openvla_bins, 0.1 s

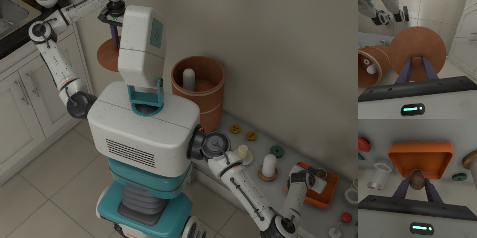R 537 222 1774, 48 4 88, -77 -46 44, 50. L -230 -300 1857, 3 65 76, -92 -28 28, 37. Base. Camera 1596, -3 -65 -76

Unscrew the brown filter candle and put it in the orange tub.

126 133 130 126 127 129 90 128 128 128 128 128 128 1 128 128 128
